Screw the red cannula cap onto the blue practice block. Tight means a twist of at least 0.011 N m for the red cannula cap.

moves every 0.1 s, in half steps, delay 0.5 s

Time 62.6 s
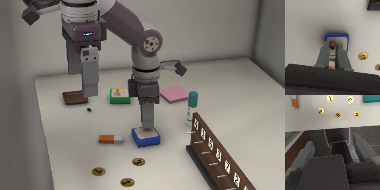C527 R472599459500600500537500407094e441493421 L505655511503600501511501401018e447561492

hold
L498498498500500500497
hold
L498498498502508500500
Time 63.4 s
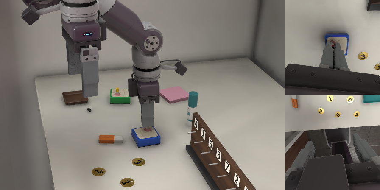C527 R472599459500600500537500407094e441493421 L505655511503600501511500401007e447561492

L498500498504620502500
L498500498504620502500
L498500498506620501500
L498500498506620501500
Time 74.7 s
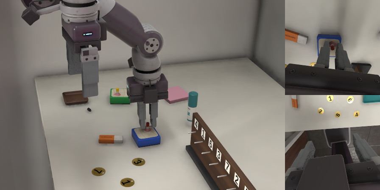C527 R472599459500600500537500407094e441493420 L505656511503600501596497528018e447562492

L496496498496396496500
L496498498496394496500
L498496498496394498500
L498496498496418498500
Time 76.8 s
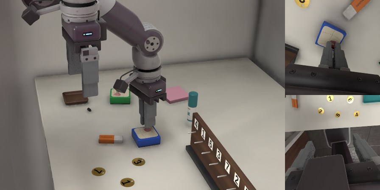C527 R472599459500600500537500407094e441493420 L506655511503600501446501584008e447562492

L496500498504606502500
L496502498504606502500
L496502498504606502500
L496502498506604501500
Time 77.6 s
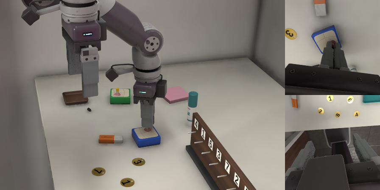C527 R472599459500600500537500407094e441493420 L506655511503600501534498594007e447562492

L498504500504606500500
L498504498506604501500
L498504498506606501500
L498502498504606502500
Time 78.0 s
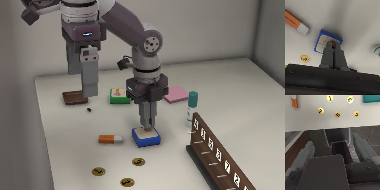C527 R472599459500600500537500407094e441493420 L506655511503600501590497543007e447562492

L498502498504598502500
L498502498502562500500
L498502498500524500511
hold
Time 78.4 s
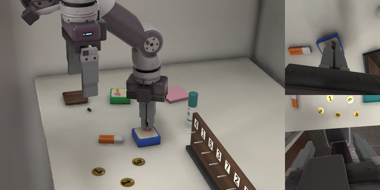C527 R472599459500600500537500407094e441493420 L506656511503600501594497466007e447563492

hold
hold
hold
hold
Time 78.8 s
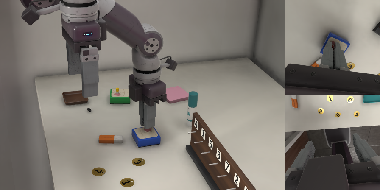C527 R472599459500600500537500407094e441493420 L506656511503600501554499416007e447562492

L496480498500498500532
L492464497500500500540
Re500502502 L477450490500500500540e510406503
L458446484500500500540
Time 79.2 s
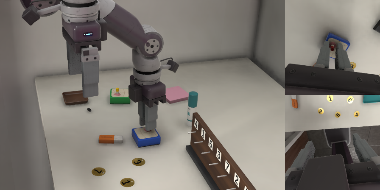C527 R472599459500600500537500407094e441493420 L506657511503600501552499414018e447563492

L444450477500500500540
L433460476500500502540
L444472479500500502540
L458484484500500502536
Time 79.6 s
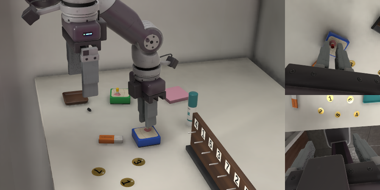C527 R472599459500600500537500407094e441493420 L505653511503600501552499415018e448557492

L477492490
hold
hold
hold
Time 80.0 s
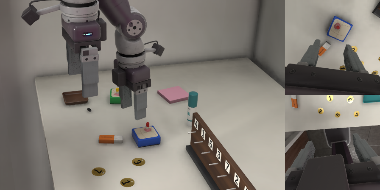C527 R472599459500600500537500407094e441493420 L494643507504600501552499415058e447534492

hold
hold
hold
hold
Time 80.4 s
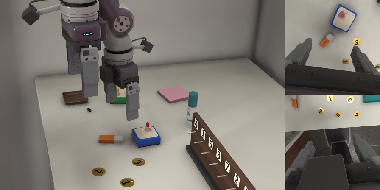C527 R472599459500600500537500407094e441493420 L489641505503600502552500415094e446529491

L500500500
hold
hold
hold
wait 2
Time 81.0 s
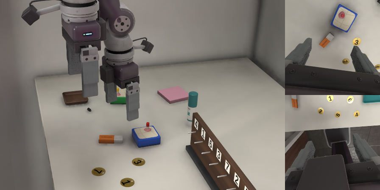C527 R472599459500600500537500407094e441493420 L489641505503600501552500415094e446529491

hold
hold
hold
hold
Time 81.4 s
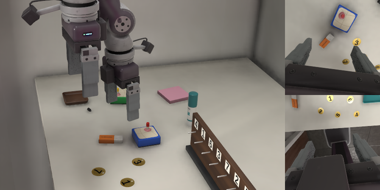C527 R472599459500600500537500407094e441493420 L489642506503600501552500415094e446529491

hold
hold
hold
hold
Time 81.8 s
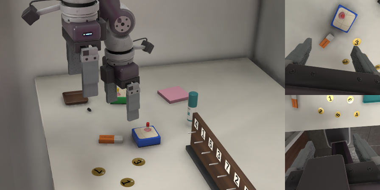C527 R472599459500600500537500407094e441493420 L489642506503600501552500415094e446529491

done
